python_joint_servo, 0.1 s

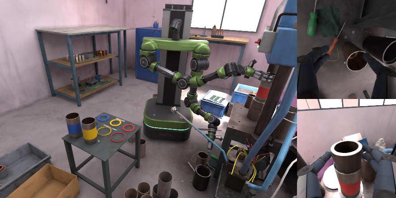R joints -60 69 56 57 -58 50, 440 590 791, 41 91 -10, 91 -41 0, 76, tips 0 -47 146, 12 46 146, -12 46 146. L joints 24 -11 108 37 -58 125, 478 329 175, 22 1 -97, 92 -35 20, 84, tips 0 51 145, 12 -50 147, -12 -50 147. Torso joints 10. Base. Camera 1541 -83 1119, -89 -7 -45, -10 99 4
right.servo_j([-1.051, 1.199, 0.981, 0.992, -1.016, 0.872])
right.gripper.move(0.076)
right.move_thumb(0.000, -0.047, 0.146)
right.move_index(0.012, 0.046, 0.146)
right.move_middle(-0.012, 0.046, 0.146)
left.servo_j([0.427, -0.190, 1.878, 0.639, -1.014, 2.176])
left.gripper.move(0.084)
left.move_thumb(0.000, 0.051, 0.145)
left.move_index(0.012, -0.050, 0.147)
left.move_middle(-0.012, -0.050, 0.147)
torso.move(0.010)
base.move(0.000, 0.000, 0.000)

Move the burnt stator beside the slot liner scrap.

left.servo_j([0.500, -0.165, 1.774, 0.401, -0.894, 2.310])
left.gripper.move(0.085)
left.move_index(0.012, -0.050, 0.146)
